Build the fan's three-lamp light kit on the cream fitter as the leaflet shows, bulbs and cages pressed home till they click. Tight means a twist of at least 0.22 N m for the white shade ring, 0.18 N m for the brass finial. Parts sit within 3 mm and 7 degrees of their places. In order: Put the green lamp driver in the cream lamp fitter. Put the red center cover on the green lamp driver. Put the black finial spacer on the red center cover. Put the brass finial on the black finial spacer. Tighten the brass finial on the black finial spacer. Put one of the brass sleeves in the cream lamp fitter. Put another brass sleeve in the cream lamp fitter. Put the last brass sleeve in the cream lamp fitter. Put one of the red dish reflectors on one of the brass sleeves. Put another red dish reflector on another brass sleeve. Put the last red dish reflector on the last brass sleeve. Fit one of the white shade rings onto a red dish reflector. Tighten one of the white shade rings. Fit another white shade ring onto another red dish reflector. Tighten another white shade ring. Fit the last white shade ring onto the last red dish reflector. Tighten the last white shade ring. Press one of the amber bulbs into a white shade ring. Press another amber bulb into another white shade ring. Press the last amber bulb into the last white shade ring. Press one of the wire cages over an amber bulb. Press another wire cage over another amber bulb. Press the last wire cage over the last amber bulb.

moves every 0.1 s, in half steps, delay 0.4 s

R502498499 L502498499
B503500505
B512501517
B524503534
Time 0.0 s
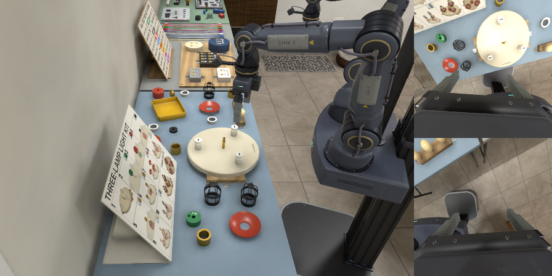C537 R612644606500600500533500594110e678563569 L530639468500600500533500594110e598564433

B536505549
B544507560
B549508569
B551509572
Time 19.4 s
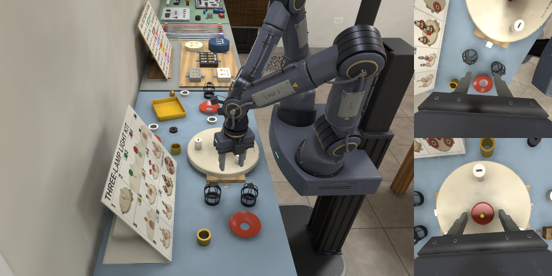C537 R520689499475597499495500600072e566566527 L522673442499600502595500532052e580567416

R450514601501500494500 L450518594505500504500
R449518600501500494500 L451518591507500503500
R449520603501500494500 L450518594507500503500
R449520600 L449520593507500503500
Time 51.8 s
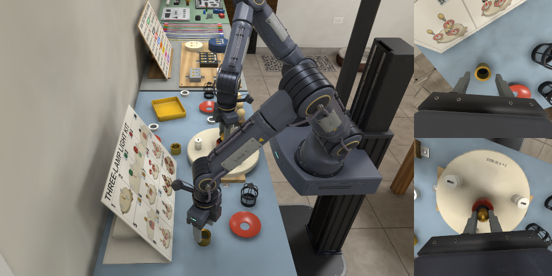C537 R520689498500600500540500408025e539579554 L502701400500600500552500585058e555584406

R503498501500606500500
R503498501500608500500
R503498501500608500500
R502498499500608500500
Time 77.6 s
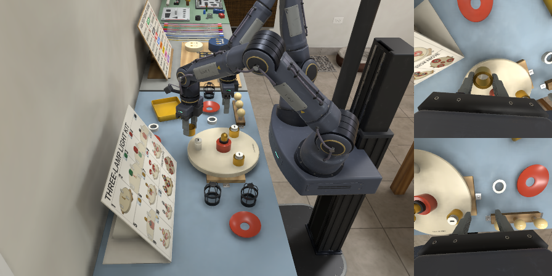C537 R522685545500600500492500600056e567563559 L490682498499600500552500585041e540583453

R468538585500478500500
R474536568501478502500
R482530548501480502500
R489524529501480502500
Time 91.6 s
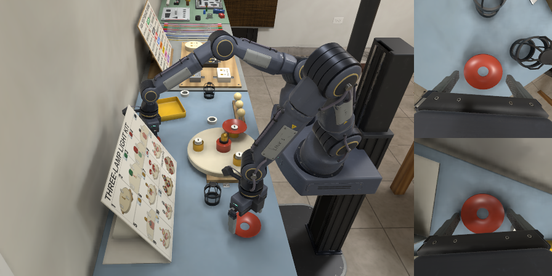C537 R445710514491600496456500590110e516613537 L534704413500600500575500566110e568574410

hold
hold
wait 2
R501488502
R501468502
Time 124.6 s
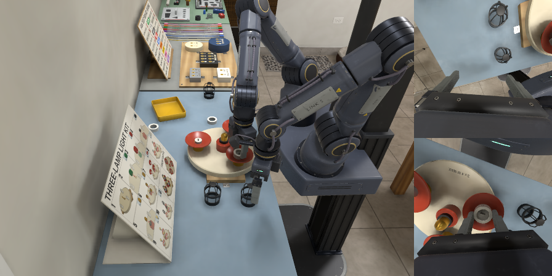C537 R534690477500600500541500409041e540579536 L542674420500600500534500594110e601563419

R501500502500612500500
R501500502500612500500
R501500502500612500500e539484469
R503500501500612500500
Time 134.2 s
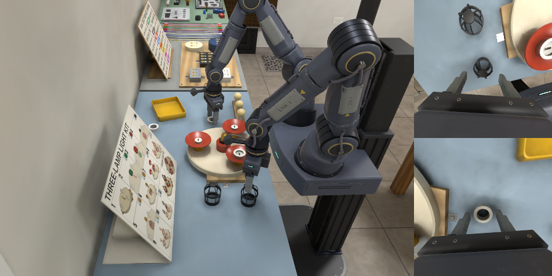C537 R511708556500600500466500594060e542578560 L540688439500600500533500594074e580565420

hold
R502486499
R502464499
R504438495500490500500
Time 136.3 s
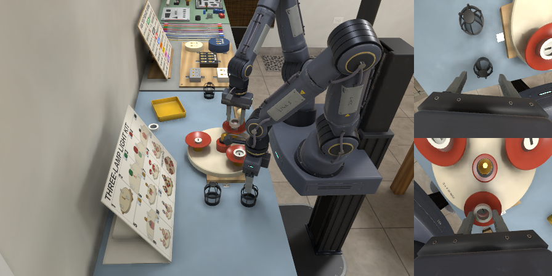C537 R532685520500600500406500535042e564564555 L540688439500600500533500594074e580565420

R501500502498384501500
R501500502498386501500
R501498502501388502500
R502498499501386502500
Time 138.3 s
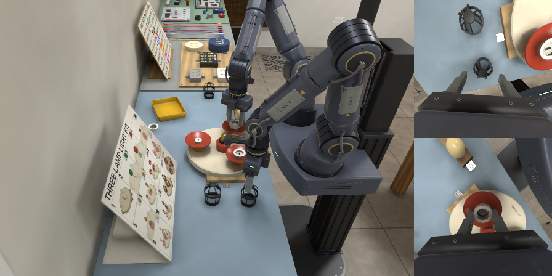C537 R532687519500600500584500445042e553572570 L540688439500600500533500594074e580565420

R503504501500544500500
R503504501500586500500
R503504501500610500500
R503504501500616500500
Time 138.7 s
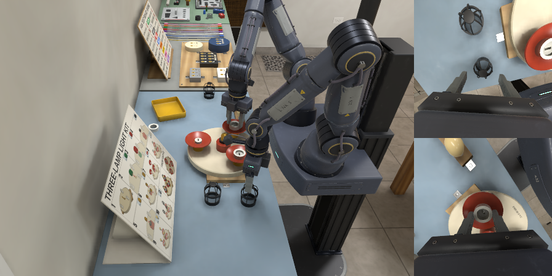C537 R532689519500600500584500445042e551573569 L540688439500600500533500594074e580565420

R503504501500616500500
R503504501500614500500
R504504499500616500500
R504502499500614500500
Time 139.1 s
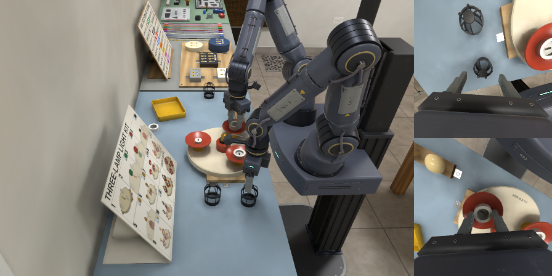C537 R532689519500600500547500412042e553571567 L540688439500600500533500594074e580565420

R503502498500616500500
R503502498500616500500
R503502498500614500500
R503502498500614500500e515490465
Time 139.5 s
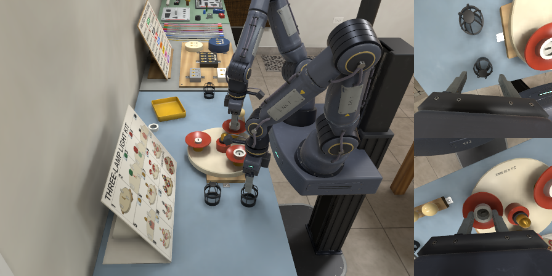C537 R532689520500600500468500405042e556569562 L540688439500600500533500594074e580565420

R502502496500612500500
R502502496498614501500
R502502496498614501500
R502502496498614501500
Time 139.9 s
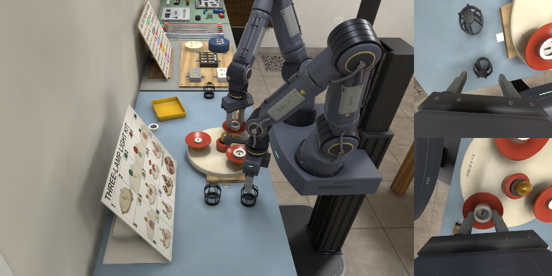C537 R532689520500600500409500459042e559567557 L540688439500600500533500594074e580565420

R502500496498614501500
R501500497498614501500
R501500497498616501500
R501500497498614501500e518496456
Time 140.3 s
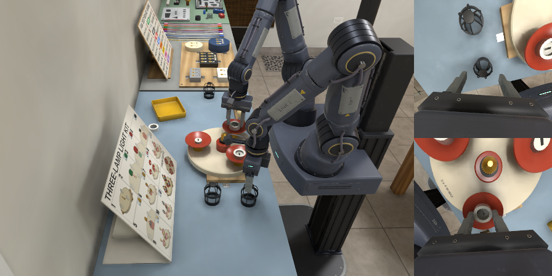C537 R532689520500600501407500538042e562565550 L540688439500600500533500594074e580565420

R501500497498612501500
R501500497498616501500
R499500498500614500500
R499500498500614500500
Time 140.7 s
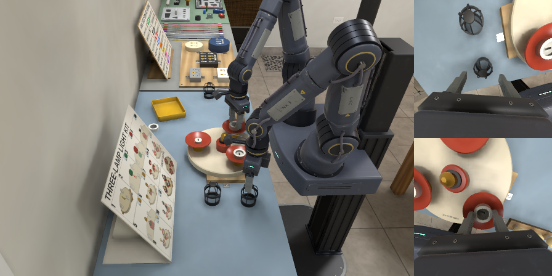C537 R532689520500600500465500594042e565564544 L540688439500600500533500594074e580565420

R499500498501612502500
R500500500501612502500
R500500500501614502500
R500500500500612500500
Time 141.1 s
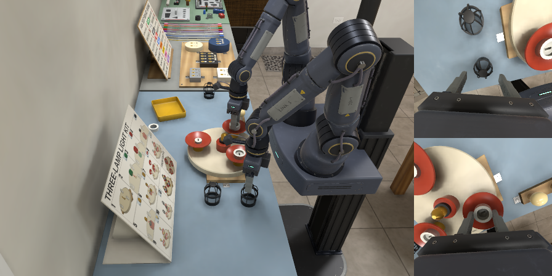C537 R532689519501600500544500590042e569563535 L540688439500600500533500594074e580565420

R500500500500612500500
R501500502500612500500
R503500501500612500500
R503500501500604500500
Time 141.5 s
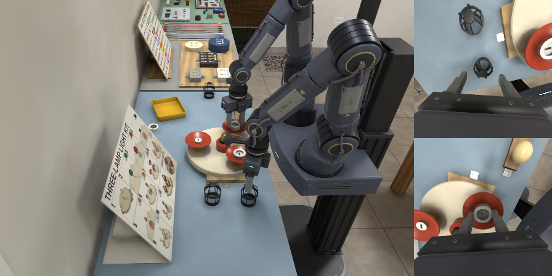C537 R532689519500600500596500530042e573564525 L540688439500600500533500594074e580565420

R503500501500568500500
R503500501500528500500
hold
hold
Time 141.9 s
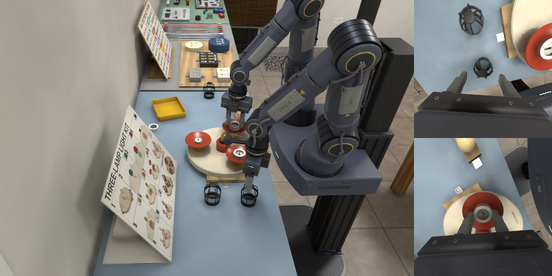C537 R532689519500600500592500460042e578567514 L540688439500600500533500594074e580565420

R503500501500498500513
hold
hold
hold
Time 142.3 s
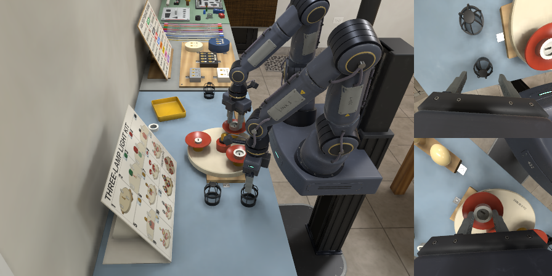C537 R532689519500600500568500427042e579569510 L540688439500600500533500594074e580565420

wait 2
R501500502500492500500
R503500501500458500500
R503498501500418500500
R502498503500398500500
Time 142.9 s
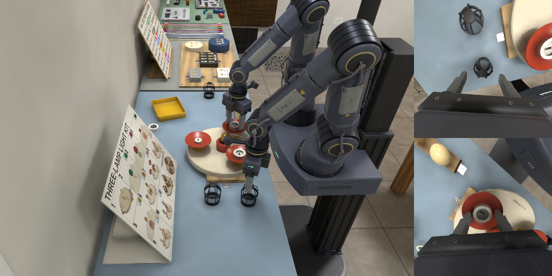C537 R532689519500600500569500427055e579569510 L540688439500600500533500594074e580565420

R501498502500392500500
R501498502500394500500
R501498502500392500500
R501500502500394500500
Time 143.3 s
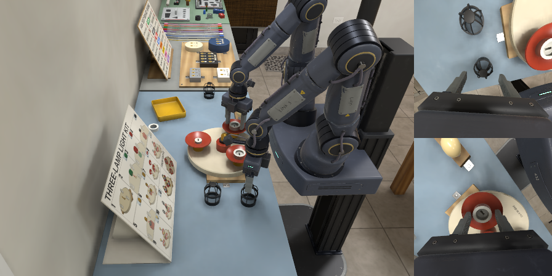C537 R532689519500600500587500450055e578567514 L540688439500600500533500594074e580565420

R503500501500394500500
R501498502500394500500
R501498502500392500500
R501498502500392500500
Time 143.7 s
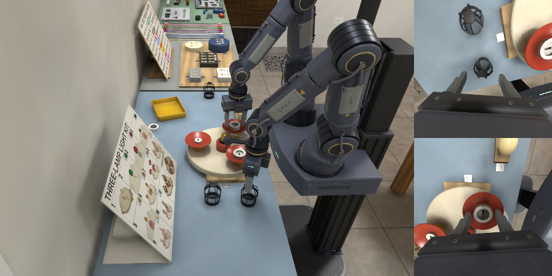C537 R532689519500600500597500525055e574564524 L540688439500600500533500594074e580565420

R503500501500394500500
R503500501500396500500
R503500501499396498500
R501498502499392498500
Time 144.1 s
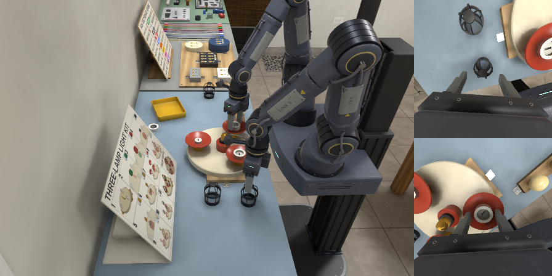C537 R532689519500600500551500586055e569563534 L540688439500600500533500594074e580565420

R501498502500394500500
R501498502500394500500
R503500501500394500500
R500500500498392501500
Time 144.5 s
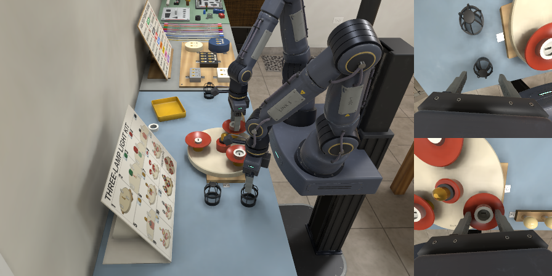C537 R532689519500600500477500597055e565563542 L540688439500600500533500594074e580565420

R503500501498394501500
R503498501500394500500
R503498501500396500500e489506520
R501498502500392500500
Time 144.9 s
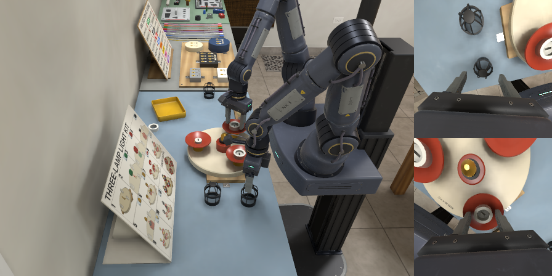C537 R532689519501600500415500553055e562565549 L540688439500600500533500594074e580565420

R501500502500392500500
R501500502501394502500
R503500501500396500500
R503498501500392500500
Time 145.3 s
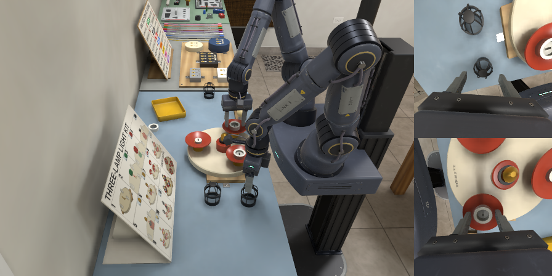C537 R532689519500600500402500480055e559566555 L540688439500600500533500594074e580565420

R500498500500400500500
R500500500498434501500
hold
hold
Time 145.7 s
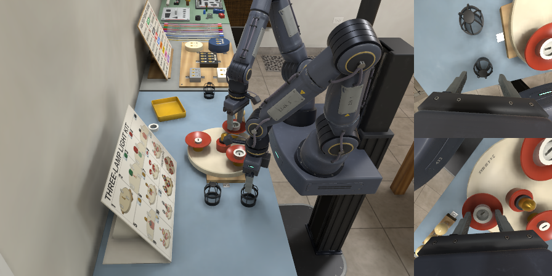C537 R532689519500600500445501417055e556568560 L540688439500600500533500594074e580565420

R503498501
R503498501500500500476
hold
hold
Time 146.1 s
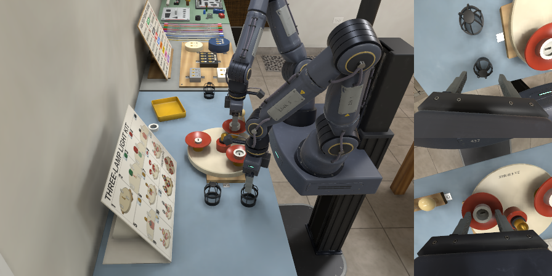C537 R532689519500600500490500401055e554570563 L540688439500600500533500594074e580565420

hold
hold
hold
R502500499500508500500
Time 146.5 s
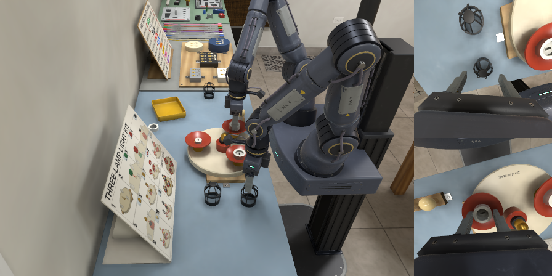C537 R532689519500600500490500401042e555570563 L540688439500600500533500594074e580565420

R502500499500546500500
R502500499500588500500
R502500499500610500500
R502500499500614500500
R502500499500614500500
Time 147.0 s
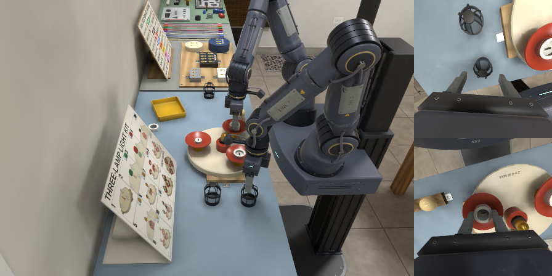C537 R532689519500600500488500401041e555570563 L540688439500600500533500594074e580565420

R502500499500614500500
R502500499500616500500e517490464
R502500499500612500500
R502500499500612500500
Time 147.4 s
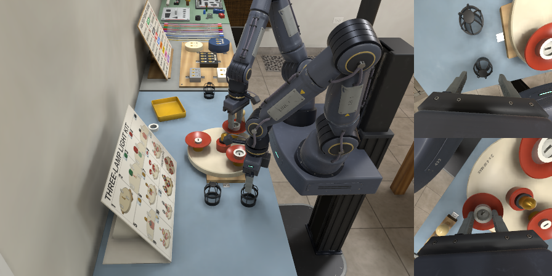C537 R532689520500600500427500432041e557568559 L540688439500600500533500594074e580565420

R502500499500614500500
R502500499500612500500
R502500499500614500500
R502500499500614500500
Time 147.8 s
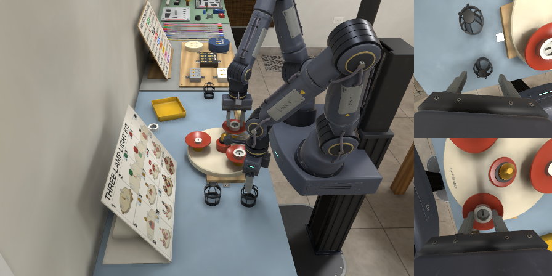C537 R532689520500600500400500506041e560565553 L540688439500600500533500594074e580565420

R502500499500614500500
R502500499500614500500
R502500499500614500500
R502500499500612500500
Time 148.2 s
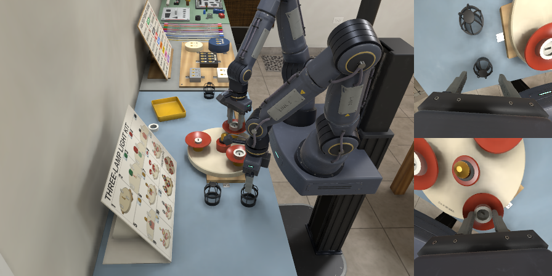C537 R532689520500600500429500570041e563564546 L540688439500600500533500594074e580565420

R502500499500612500500e521500449
R502500499500612500500
R502500499500612500500
R502500499500614500500
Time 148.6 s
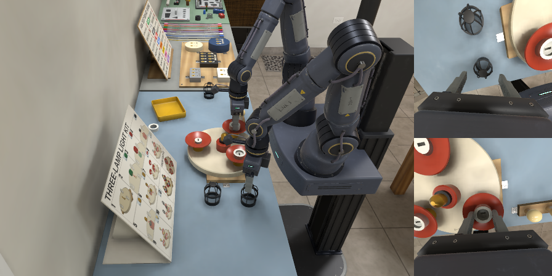C537 R532689519500600500513500599041e567563539 L540688439500600500533500594074e580565420

R502500499500612500500
R502500499500612500500
R502500499500614500500
R502500499500612500500
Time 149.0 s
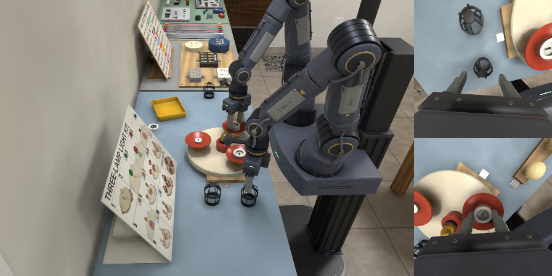C537 R532689519500600500581500558041e571564529 L540688439500600500533500594074e580565420

R502500499500614500500
R502500499500612500500
R502500499500614500500
R502500499500610500500
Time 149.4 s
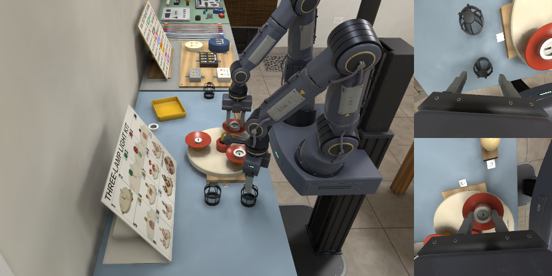C537 R532689519500600500598500482041e576566519 L540688439500600500533500594074e580565420

R503500498500610500500
R503500498500612500500
R504500499500606500500e524564418
R503500498500566500500e520556433
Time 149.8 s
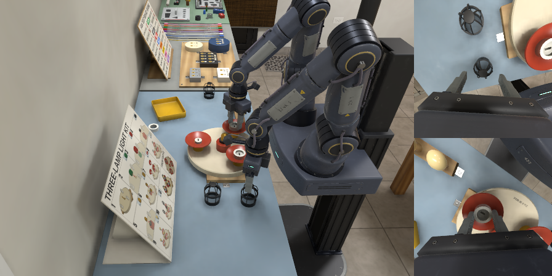C537 R532690519500600500553501415041e580570506 L540688439500600500533500594074e580565420

R503500498500526500500
hold
hold
R503500498499498498514
